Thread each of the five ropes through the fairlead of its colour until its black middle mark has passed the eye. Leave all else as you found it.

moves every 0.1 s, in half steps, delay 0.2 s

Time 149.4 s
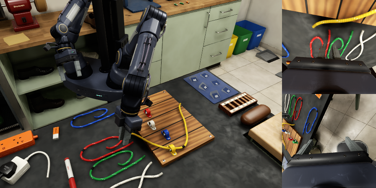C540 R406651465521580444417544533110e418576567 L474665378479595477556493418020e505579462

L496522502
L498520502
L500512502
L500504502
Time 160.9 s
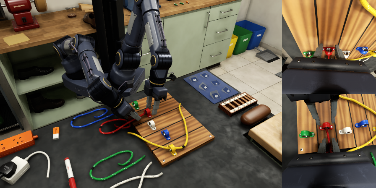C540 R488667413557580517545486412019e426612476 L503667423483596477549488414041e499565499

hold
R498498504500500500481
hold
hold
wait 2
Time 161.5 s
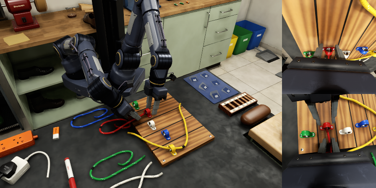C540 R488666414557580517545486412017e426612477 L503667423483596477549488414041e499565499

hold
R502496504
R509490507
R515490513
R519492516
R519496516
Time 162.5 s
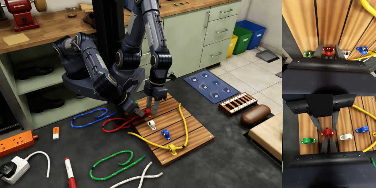C540 R493665416557580517545486412006e428612479 L503667423483596477549488414041e499565499

R500496504
R500498504
hold
hold
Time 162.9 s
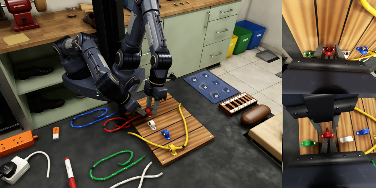C540 R495665418557580517545486412006e429612479 L503667423483596477549488414041e499565499

hold
L498498502500500500460
hold
hold
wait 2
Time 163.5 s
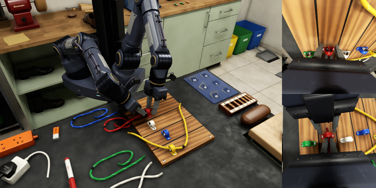C540 R495665418557580517545486412006e429612479 L503667423483596477549488414032e499565499

hold
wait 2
R498498502500500498513
hold
hold
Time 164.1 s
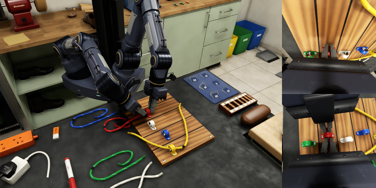C540 R495665418557580517545486412006e429612479 L503667423483596477549488414006e499565499

hold
hold
hold
R494486503 L511496509500498498500
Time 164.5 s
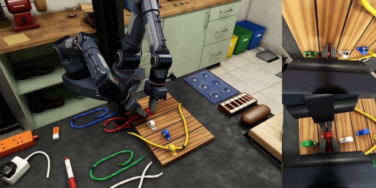C540 R495665418558580517545486412019e429611479 L503667423483596477549488414006e499565499

R488466501e500494504 L532492521499498494500
R476444500e501488508 L555490535501498488500
R466428503e501482512 L574490544502498482500
R449436508494496503500e502464526 L585492551504498478500
R433460520483486508500 L593494556504496476500
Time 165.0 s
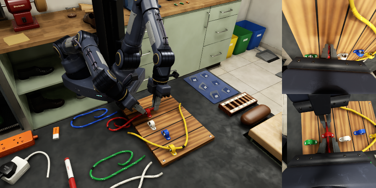C540 R492659417558580517545486412019e429610480 L509666426488596477549486414006e497565502

R418484531475480510500 L597494558504496474500
R405494540471476511500 L597494558504496474500e478496506
R397498543471476511500 L595496556504496474500
R393498545469474513500 L597498558504496472500
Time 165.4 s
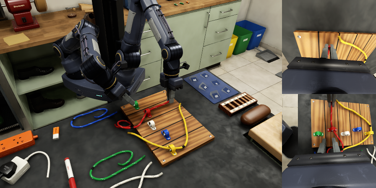C540 R480650420554583513552479417019e430599489 L528665437504598479548480415006e494564507

R393498543469474515500 L591500554504496474500
R393498543469474515500 L585506551502498480500
R393498543471474513500 L574512544501498486500
R395498543471474513500e465452561 L561512537501498490500
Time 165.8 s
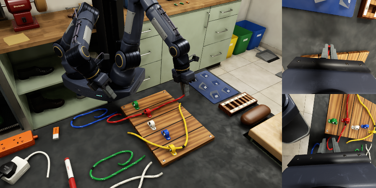C540 R459649429546589502567467433019e429586505 L547665448522596482546474415006e491563506

R393498541471474513500e459452562 L542508526
R393496541469476515500e455456562 L519504514
R395496541469476515500e453460562 L504500504500500498500
R399496541471476513500
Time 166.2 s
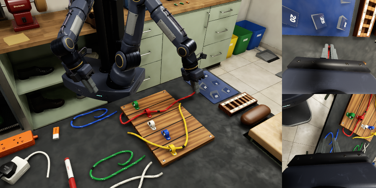C540 R437649437540591491580461454019e422576518 L561667456529594483545471416006e494564503

R413498536475478510500
R434498526483484510500
R457498516489490507500
R479498508494496504500
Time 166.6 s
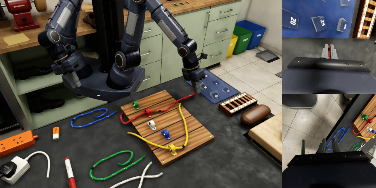C540 R417648445535591478588460476019e411568530 L561667456530594484545471416006e494564502

hold
hold
hold
hold
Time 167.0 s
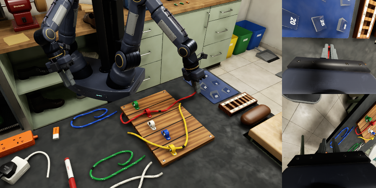C540 R412648447533591475591462483019e407566533 L561667456530594483545471416006e494564502

hold
R498502500
hold
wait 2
L498498502500500500514
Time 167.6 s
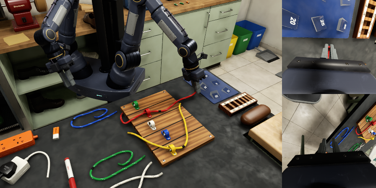C540 R412648447533591475591462482019e407566533 L561667456530594483545471416006e494564502

hold
hold
hold
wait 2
L498488502
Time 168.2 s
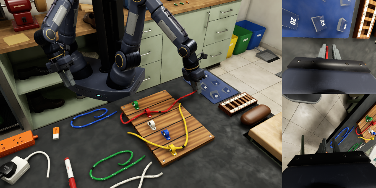C540 R412648447533591475591462482019e407566533 L561667456530594484545471416020e494564502

L494468501
L484444495
L469426491
L447432487500498504500
L422452477499498510500
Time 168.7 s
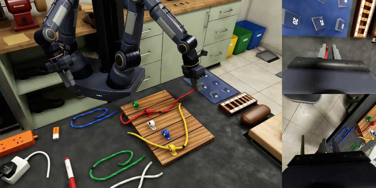C540 R412648447533591475591462482019e407566533 L560662456530594483545471416020e491563506

L401476470497498514500
L395492467497496516500
L393498467497496516500e483502517
L391500465497496516500
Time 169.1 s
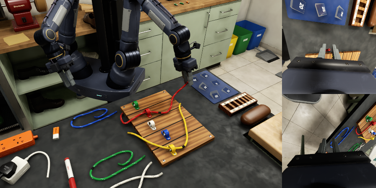C540 R412648447533591475591462482019e408566533 L545651451525595483547472416020e484563515

L393500467497498516500
L391498465495498516500
L393498467497496516500
L395498467497496516500
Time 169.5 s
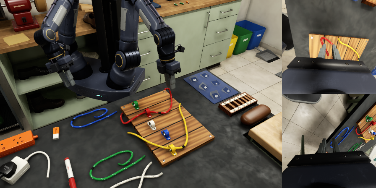C540 R411648447533591475591462482019e407566533 L523651444515597482553477418020e482564519

L395500467497498516500
L391498465495498516500e511498487
L391498465495496516500
L395498467497496516500
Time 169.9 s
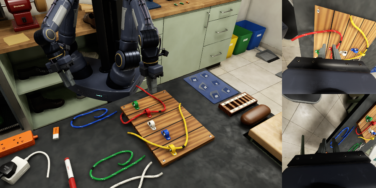C540 R412648447533591475591462482019e407566533 L502651437505598480557481420020e484564519

L395502467498498518500
L393510467496498518500
L397524467496496518500
L405540470497496516500
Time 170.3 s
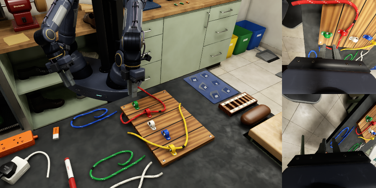C540 R411648447533591475591462482019e407566533 L479651430495598479561486422020e488563514

L424548474497498512500
L440548481497498510500
L461534487
L479518494498500504500
